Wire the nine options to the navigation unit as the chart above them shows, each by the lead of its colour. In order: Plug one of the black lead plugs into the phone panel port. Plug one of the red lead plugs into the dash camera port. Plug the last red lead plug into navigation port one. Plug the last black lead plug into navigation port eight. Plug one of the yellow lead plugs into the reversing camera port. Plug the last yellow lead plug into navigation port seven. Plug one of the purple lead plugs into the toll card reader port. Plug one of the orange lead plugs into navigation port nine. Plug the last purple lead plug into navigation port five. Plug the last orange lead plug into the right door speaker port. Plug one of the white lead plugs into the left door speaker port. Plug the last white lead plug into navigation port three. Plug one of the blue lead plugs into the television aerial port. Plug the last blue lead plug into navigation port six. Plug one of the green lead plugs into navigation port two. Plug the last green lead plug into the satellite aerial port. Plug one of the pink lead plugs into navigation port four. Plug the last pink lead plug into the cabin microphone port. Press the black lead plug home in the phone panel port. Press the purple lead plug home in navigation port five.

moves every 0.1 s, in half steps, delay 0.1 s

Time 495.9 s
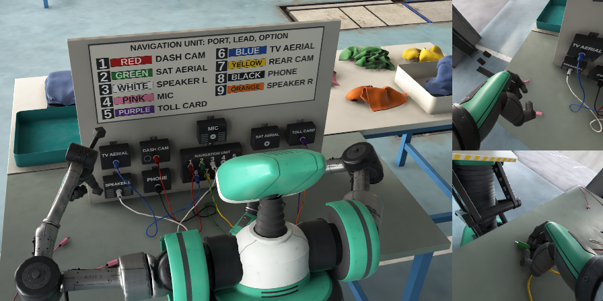C535 R527819565521595476424500435001t518534605i519557606m507543572r490540564l479539558e602732574 L412754562537591520587474458010t517471606i517435608m506456574r490460566l478460559e404735463

Rm500500497r500500497l500500498
Rm500500497r500500497l500500498
Rt502519489m500500497r500500497l500500498
hold
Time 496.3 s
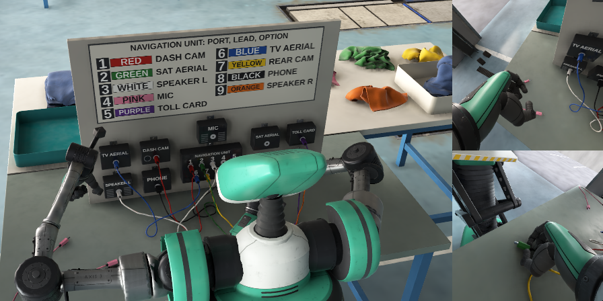C535 R527819565521595476424500435001t518534605i519557606m507544568r490540561l479539555e602732574 L412754562537591520587474458010t517471606i517435608m506456574r490460566l478460559e404735463

R500490498m500500497r500501497l500501498
R501466496
R500440498500498500500t502517491i503485491m500500497l500501498
R501424502500492498500t501512494i502488494m500501498r499501498l500501498
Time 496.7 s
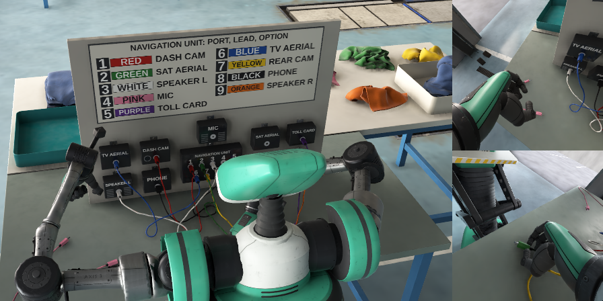C535 R527816565521595476424500435000t518535605i519557607m507544565r490541558l479540553e603730574 L412754562537591520587474458010t517471606i517435608m506456574r490460566l478460559e404735463

R499426510501480496500t501508496i501492496m500501498
R495436519503464495500t502511494i500490494m500501499r500501499l500501499
R491444527503454495500t503513493i499488493r500502500
R492448531506448493500t503515491i502486492
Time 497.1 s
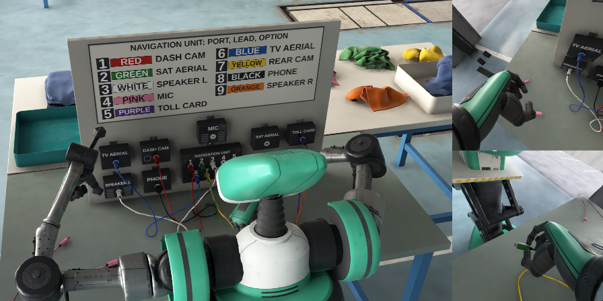C535 R527801567526595480434502425001t517534606i519557607m507545562r490541556l478541551e601723573 L412753562537591520587474458010t517471606i517435608m506456574r490460566l478460559e404735462

R492450531508446494500t503517490i503485491
R493452529508446494500t503519488i504483489
R497456528507448496500e443474498
R501458529507448496500t503521488i504482489
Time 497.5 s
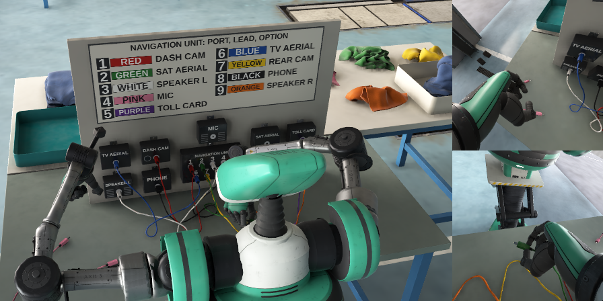C535 R526791574533594497467508406001t518534606i519557607m507545562r490543556l478542551e588719574 L412754562537591520587474458010t517471606i517435608m506456574r490460566l478460559e404735463

R506462526509446498500t502519489i503483490
R511468523509446498500i504483490
R520476519507446498500
R527482517506446500500t503519488
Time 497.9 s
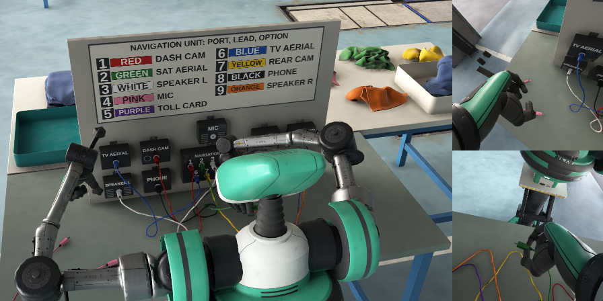C535 R527783580532594515505514401001t518535606i519557607m507545562r490543556l478542551e582714573 L412754562537591520587474458010t517471606i517435608m506456574r490460566l478460559e404735463

R531486516506446501500t503519489r500500499
R535490515506448501500t503517490i503485491
R538492514506448501500t502512493i502489494m500501499r500501499
R540492514506448501500t502512494i502490495
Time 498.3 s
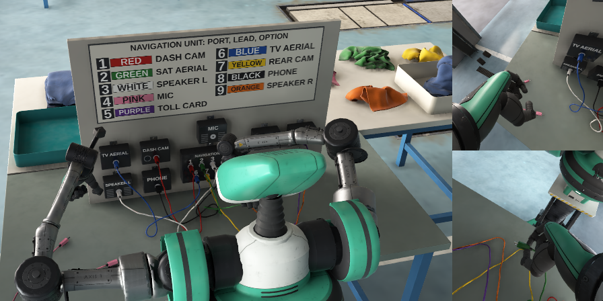C535 R532780585522593530543519411001t518535606i519557607m507545562r490543556l478542551e585711572 L412754562537591520587474458010t517471606i517435608m506456574r490460566l478460559e404736463

R540492514506446501500t502514493i503488494m499500500e542480488
R539492516504446501500t502516491i503486492m500500501
R539492516503448503500t502518489i503484490
R539494516503448503500t503520488i504483489
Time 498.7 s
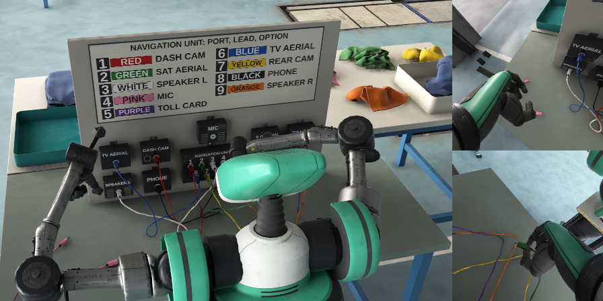C535 R540778588506592540573523436002t518534606i519557607m506545562r490544555l478542550e594707569 L412753562537591520587474458010t517471606i517435608m506456574r490460566l478460559e404735462

R539492518503448505500t502518490i503484491
R537490524503448505500t502517490i503485491
R532484537502448507500t501514492i502488493
R523478555502448509500t501513493i502489494
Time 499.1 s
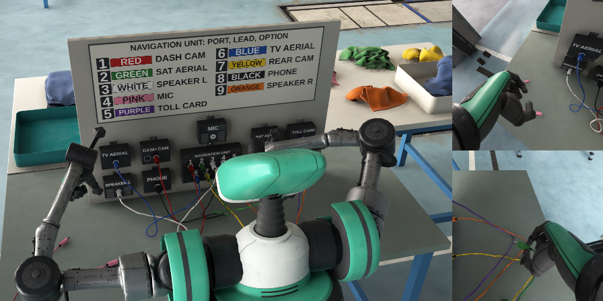C535 R547777593486591540591528468002t518534606i519557607m507546562r490544555l478542550e608707566 L412754562537591520587474458010t517471606i517435608m506456574r490460566l478460559e404735462

R514470574501448511500t502510495i501491496e554506474
R506464592500448515500t503512494i500489494e540508479
R497466600500454515500t503514492i502488493e525512490
R493478601501462513500t502517490i501486491e503512503
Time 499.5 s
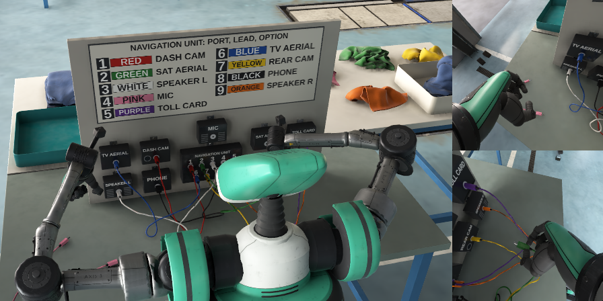C535 R550771607465588532593536504002t519534607i520557608m507546562r490544555l478542550e619709561 L412754562537591520587474458010t517471606i517435608m506456574r490460566l478460559e404735462

R489494594500474508500t502519489i501484490r500499500
R483512584501486504500t502520487i503483489
R482520572501496502500t503521487i503482488
R483524560
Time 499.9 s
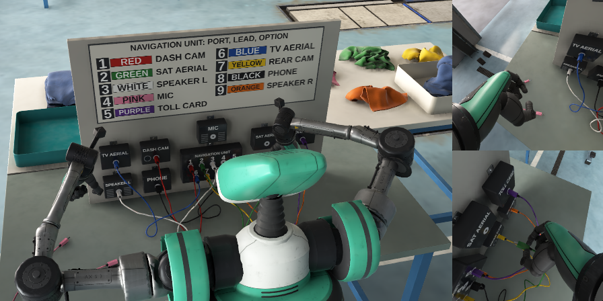C535 R547769627454586523588542523002t518535606i519557607m507546562r490543555l478542550e617712563 L412754562537591520587474458010t517471606i517435608m506456574r490460566l478460559e404735463

R488518540
hold
Rt502519489i503483490
Rt502515492i502487493m500500499r499501499
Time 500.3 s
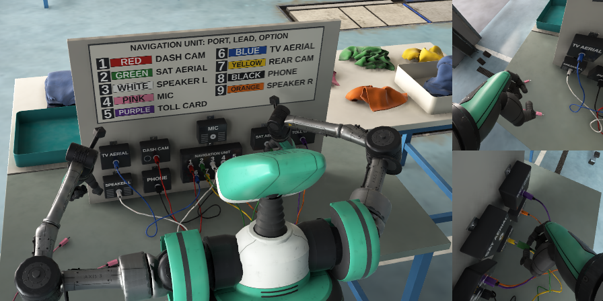C535 R545773636453585523588542523001t519535606i519557607m507546562r490543555l478542550e612714567 L412754562537591520587474458010t517471606i517435608m506456574r490460566l478460559e404735463

Rt501510495i501491496
R498500510498498501500
R494500525494496500500
R492500533494496499500m500500501r500500501
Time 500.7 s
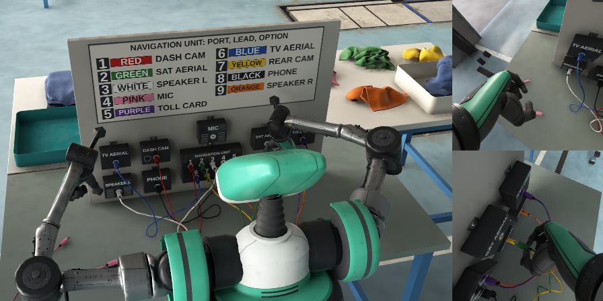C535 R545773636453585523588542523002t519534607i518557608m507546562r490544555l478542550e611714567 L412754562537591520587474458010t517471606i517435608m506456574r490460566l478460559e404735463

R492500531496498499500
R495500521i502492495
hold
hold
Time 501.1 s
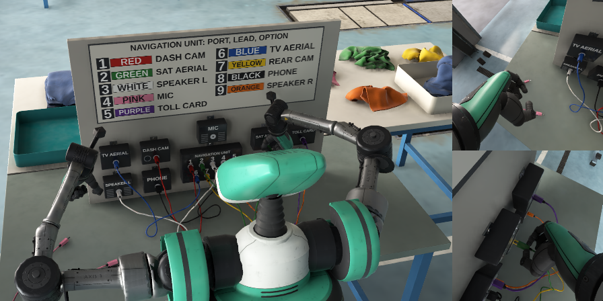C535 R543773642453586519587543523002t519534607i518557608m507546562r490543556l478542551e606715569 L412754562537591520587474458010t517471606i517435608m506456574r490460566l478460559e404735463

Ri501491496
hold
hold
R500498500498500500500
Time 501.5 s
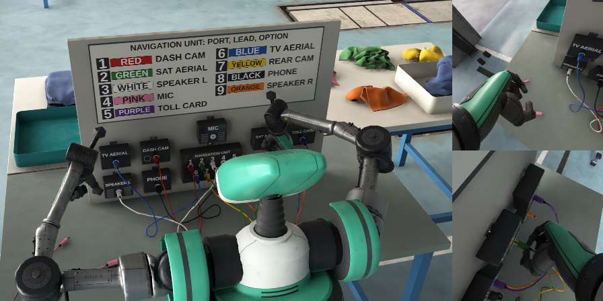C535 R543773642453586519587543524002t519534607i518557608m507546562r490543556l478542551e606715569 L412754562537591520587474458010t517471606i517435608m506456574r490460566l478460559e404735463

hold
R500498502498500500500
R501498504499500498500
R500498506
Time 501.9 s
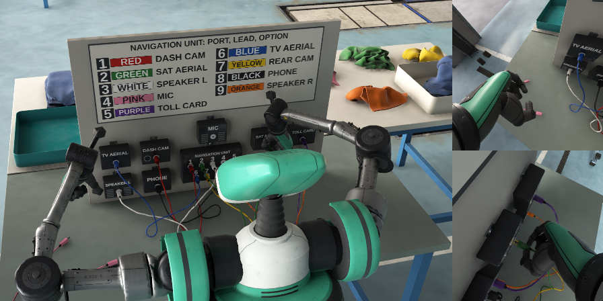C535 R543773642453586518587543523002t519534607i518557608m507546562r490543556l478542551e605715570 L412754562537591520587474458010t517471606i517435608m506456574r490460566l478460559e404735463

R498500508498500500500
R496500509
R496500509
R496500509t502512493i502489494
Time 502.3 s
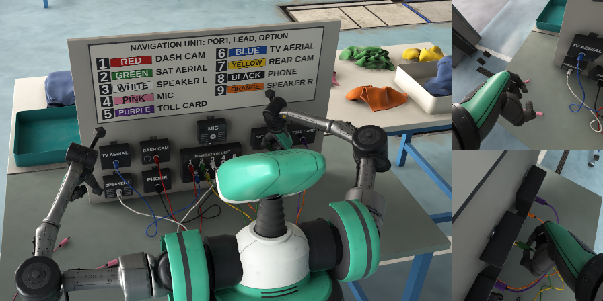C535 R543773644454587517588542522002t518534606i518557608m507546562r490543556l478542551e603715570 L412754562537591520587474458010t517471606i517435608m506456574r490460566l478460559e404735463

R494500509t503514492i503487493
R493500511t503516491i503486492
R493500511t503518490i503484491
R495498511t503520488i504482489
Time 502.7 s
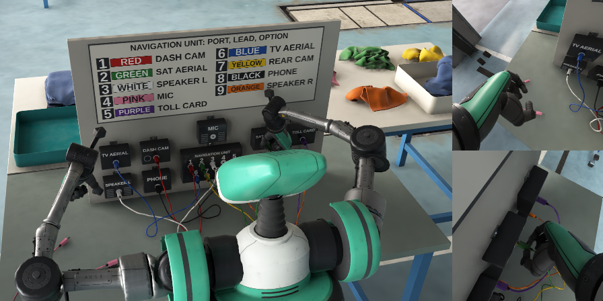C535 R542773645454587517588542522002t518535606i518557607m507546562r490543556l478542551e602715571 L412753562537591520587474458010t517471606i517435608m506456574r490460566l478460559e404735463

Rt504520488i504481488
R495496511
R493496511
R493496513
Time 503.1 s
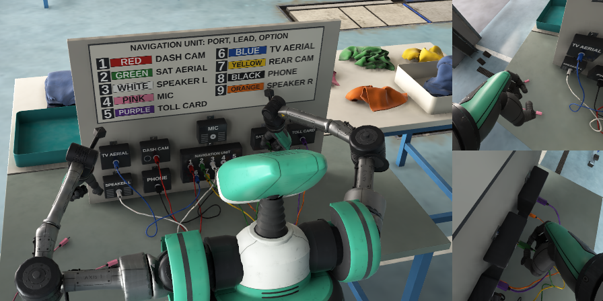C535 R542773645454587517588542522001t518536606i518557608m507546562r490543556l478542551e601716571 L412753562537591520587474458010t517471606i517435608m506456574r490460566l478460559e404735463

hold
R492498515
L499502504500500500500
R492498515t503519489
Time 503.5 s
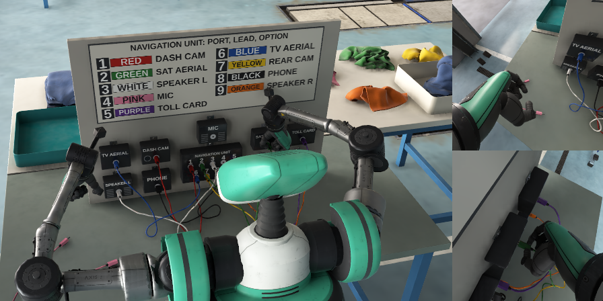C535 R542773645454587517588542522001t518536605i518557608m507546562r490543556l478542551e601716571 L412753562537591520587474458010t517471606i517435608m506456574r490460566l478460559e404735463

R493498513 L497502503
R493498511
hold
hold
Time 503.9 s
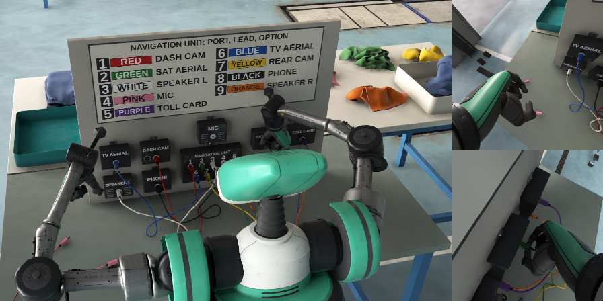C535 R542773646454587517588542522001t516536605i518558608m507546562r490543556l478542551e600716571 L412753562537591520587474458010t517471606i517435608m506456574r490460566l478460559e404736462

R495498505
R498498501
R500498498
R501498496t502514492i503485491
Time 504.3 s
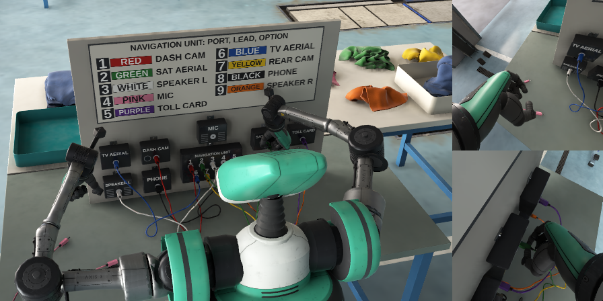C535 R542773646454587517588542522001t517536605i518557608m507546562r490543556l478542551e601716571 L412754562537591520587474458010t517471606i517435608m506456574r490460566l478460559e404736462

Rt500505497i501494497
Rt499500500i499500500
R499498498t500499500i500501500
Rt500499500i500501500
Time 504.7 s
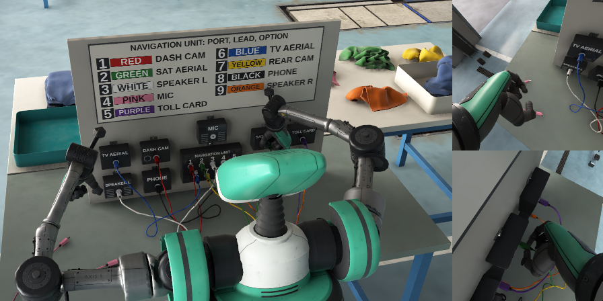C535 R542773646454587517588542523003t517534606i518559609m507546562r490543556l478542551e602715571 L412754562537591520587474458010t517471606i517435608m506456574r490460566l478460559e404736462

Rt500498500i500501499
Rt499495501i499505499m500499502r500499501l500499501
Rt500494501i499506499m500498506r500500503
Rt500497500m500498507r500499504l500499504
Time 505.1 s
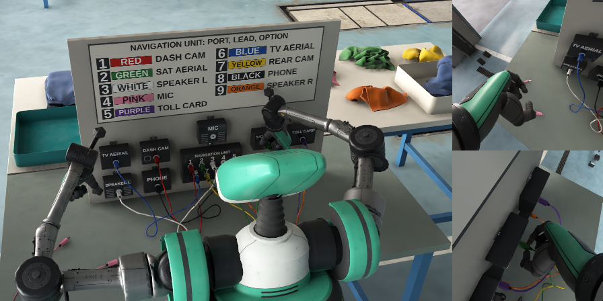C535 R542773645454587517588542523008t517531607i518563608m507545564r490543557l478541551e602715571 L412754562537591520587474458010t517471606i517435608m506456574r490460566l478460559e404736462

Ri500501500m500499507r500496505l501497505
R503500497502502500500i500499500m499500506r500498506l501499506
R506498485510506502500t501501500r500500504
R509496471517508504500r500501503l500501503
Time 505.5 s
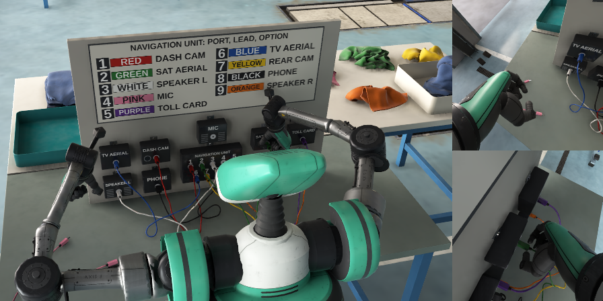C535 R542773645454587519588542522010t517529606i517565608m506543573r490540563l478539557e602715571 L412754562537591520587474458010t517471606i517435608m506456574r490460566l478460559e404736462

R511496466519508505500m500500501r500500502e545484478
R508496467517508504500
R505498479512506503500l501499501
hold
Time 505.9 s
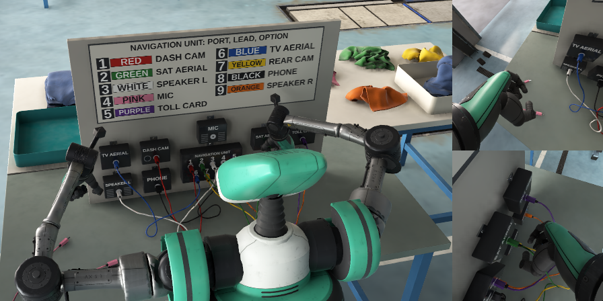C535 R544772639452582532588542523010t518530607i517565608m506543574r490541566l478540559e611713567 L412754562537591520587474458010t517471606i517435608m506456574r490460566l478460559e404735462

hold
hold
R508486475501500496500 L485518500501502504500t500501500i500499500
R519472449501500494500 L467540502504504507500
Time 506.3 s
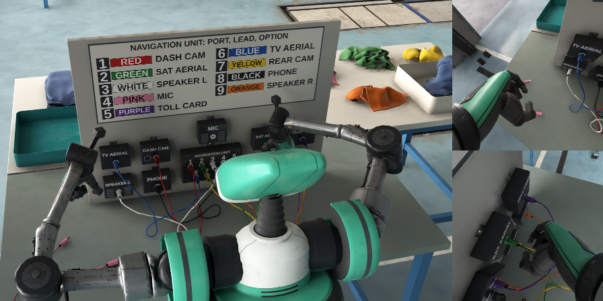C535 R544772638452581533588542522009t518530607i517565608m506543574r490541566l479539560e612713566 L412754562536591520587474458010t517471606i517435608m506456574r490460566l478460559e404735462

R528462431502500492500 L448564503506508510500
R532458423501498490500 L435576504507510514500e509536473
R539462421501492490500 L428584507506508516500e508536475
R549466422498484491500 L428586509509508515500
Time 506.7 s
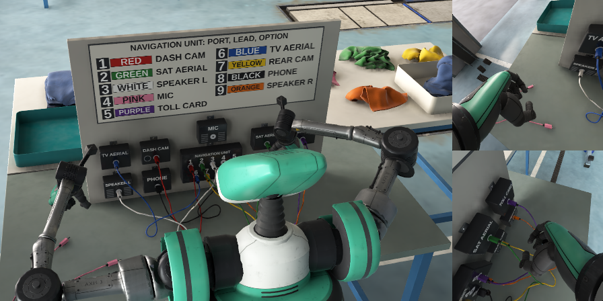C535 R551764624457584534590536524009t518530607i517565608m506543574r490541566l479539560e620710561 L400768563530593521586483452011t517472606i517434608m506456574r490460566l478460559e405740458

R572472427496470491500 L430588507509510515500
R594480437496458491500 L431590505508508517500
R613486471496460493500 L439588505509508515500e500494494
R622488506496466493500 L447588505507506512500
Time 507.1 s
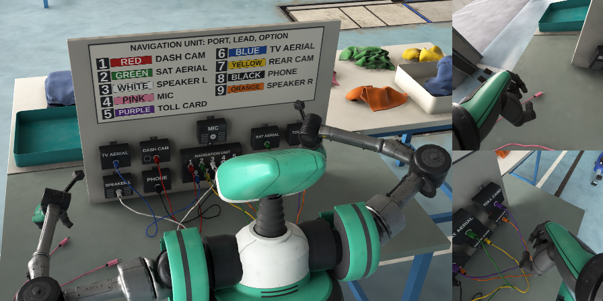C535 R564759611456586526586532541009t518530607i517565608m506543574r490541566l479539560e637715548 L386784565523594524584493447011t517472606i517434608m506456574r490460566l478460559e407745455

R626492526496470493500 L464588503504504507500
R621490529498472493500 L481582503503502505500
R602488511498464493500 L494570500
R579486491500458492500 L500552500
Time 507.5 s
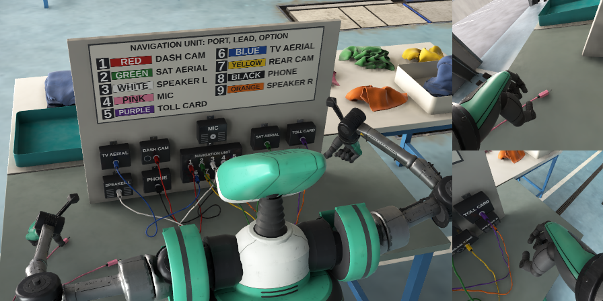C535 R592756614455589512574529561009t518530607i517565608m506543574r490541566l479539560e650729533 L378805566519595526582499443011t517472606i517434608m506456574r490460566l478460559e406742456

R549486479500462492500 L499528498
R524490479500470494500
R507494487501484496500
R501498496500494498500
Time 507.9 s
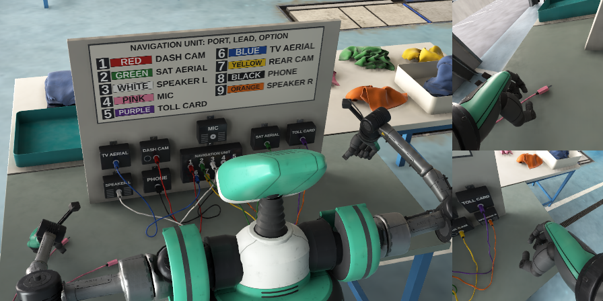C535 R601754610457590501557526578009t518530607i517565608m506543574r490541566l479539560e653736526 L378810566518595526582500443011t517472606i517434608m506456574r490460566l478460559e405742458

hold
hold
L505508520502494500500
L509516537502490500500
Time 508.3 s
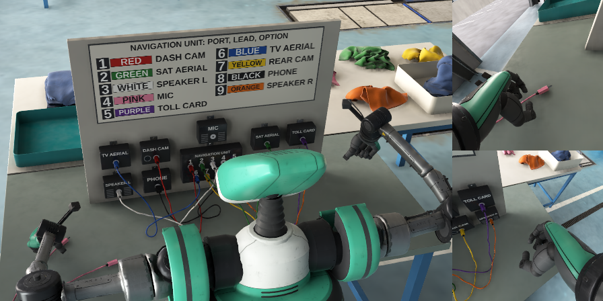C535 R601754610458591500556526579009t518530607i517565608m506543574r490541566l479539560e653737526 L378810566518595527583500444011t517472606i517434608m506456574r490460566l478460559e405742458

L509522539500490500500
L506524533500492500500
L506526518
L502522507
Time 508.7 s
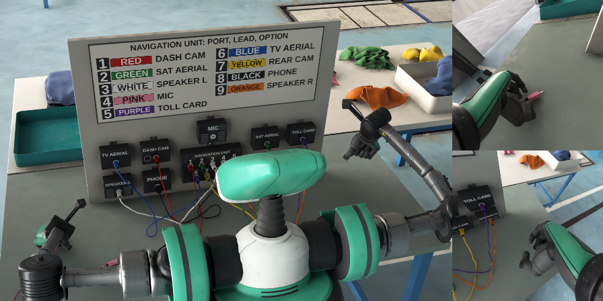C535 R601754610458591500556526578009t518530607i517565608m506543574r490541566l479539560e653737526 L380815574517595528586500449011t517472606i517434608m506456574r490460566l478460559e404739467

L500514500
L500506500500498500500
hold
Lt500498500i500503500
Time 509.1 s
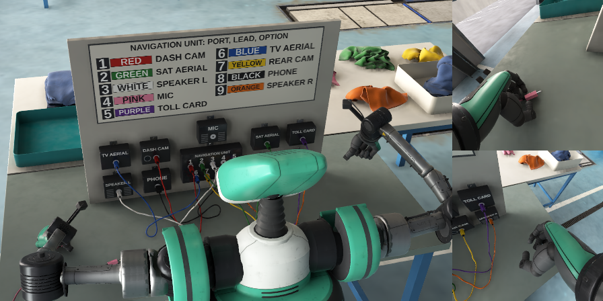C535 R602754610458591500556526579009t518530607i517565608m506543574r490541566l479539560e653737526 L380817574517594529587500450011t517471606i518434608m506456574r490460566l478460559e403738470

Lt500496500i500505500
Lt500496501
Lt500497501i500504501
Lt500498501i501504501
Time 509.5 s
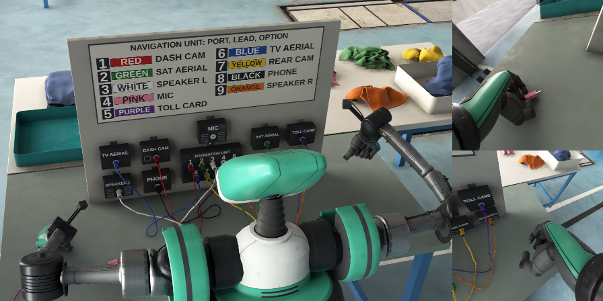C535 R602754610458591500556526578009t518530607i517565608m506543574r490541566l479539560e653737526 L380817575516594529587500450006t518468606i518438607m506457574r490460566l478460559e403739470

Li501505500
Lt500501500i500501500
Lt501494497i501506496m500500499r500500499l501500499
Lt501486493i502513492m500500497r500500497l501500498
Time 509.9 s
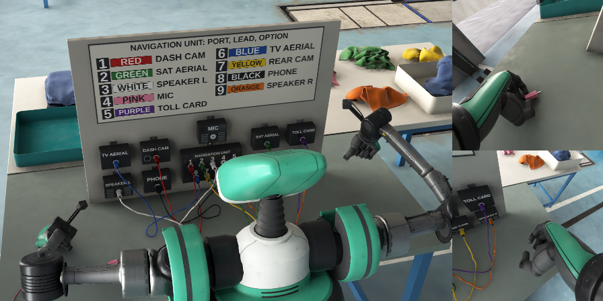C535 R601754610458591500556526578009t518530607i517565608m506543574r490541566l479539560e653737526 L380817575516594529587500450004t518468606i519441608m506457574r490460566l478460559e403739470

Lt502481490i503517489l501500497
Lm500500497r500500497
Lt502481490i503517491m500500497r500500497l500500498
Lm500500497r500500497l500500498
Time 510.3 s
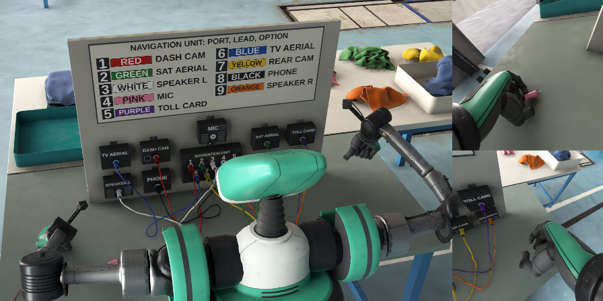C535 R602754610458591500556526578009t518530607i517565608m506543574r490541566l479539560e653737526 L380817575516594528587500450001t518465605i520443606m506457570r490460562l479460556e403739470

Lm500500497r500500497l500499498
Lm500500497r500500497l500499498
L499500498
L498476500t502481489i503517489m500500497r500499498l500499498
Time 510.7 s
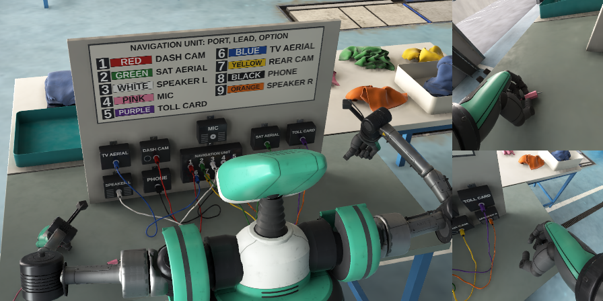C535 R602754610458591500556526579009t518530607i517565608m506543574r490541566l479539560e653737526 L380817575516594528587500450000t518465605i520443607m506456566r490460559l479459553e403739470

L498448500
L504428499500500500500t502485491i502514492m500499497r500499498l500499498
L516422494498496500500t502489494i502510495l500499498
L540418489497490495500t502491495i501508496r499499499
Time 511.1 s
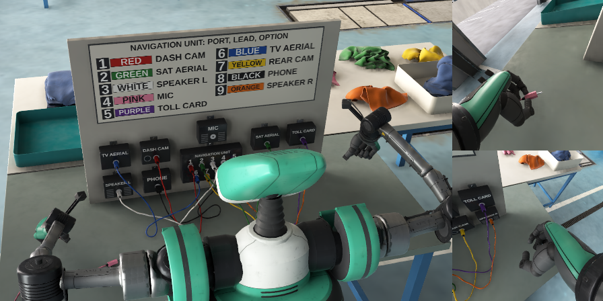C535 R601754610458591500556526578009t518530607i517565608m506543574r490541566l479539560e653737526 L380806574516595528587500451001t517465606i519443607m506456563r490459557l478458551e404739466

L564416483496484491500t502489494i501510495m500499499
L582418479495480488500t502486492i502512493m500499500r499498500
L592418480495478488500t502484491i503514492
L600426486495478488500t502482489i502515490l500500501
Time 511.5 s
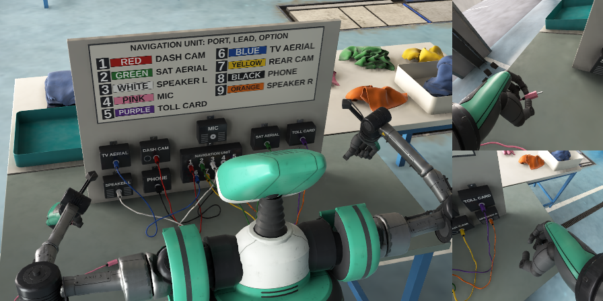C535 R601754610458591500556526578009t518530607i517565608m506543574r490541566l479539560e653737526 L394789570519594528592493462001t517465606i522443607m506455562r490458556l478458550e405739461

L609436495495478488500t504481488i500517489
L614448504495482488500
L620460514497486489500
L622472523498488491500
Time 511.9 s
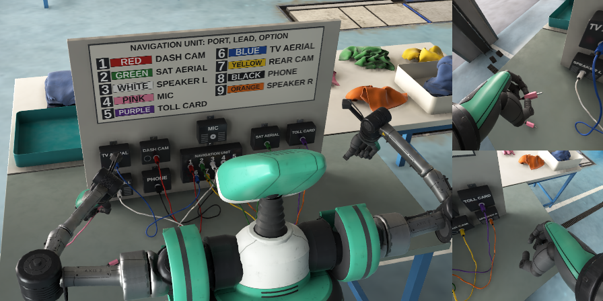C535 R601754610458591500556526578009t518530607i517565608m506543574r490541566l479539560e653737526 L417776570522593529596485476001t517465605i520443607m506455563r489457556l478458551e404736466

L625482529498488493500
L624486531498490493500
L624488533500492494500e526450608
L622488533500492494500e535450606
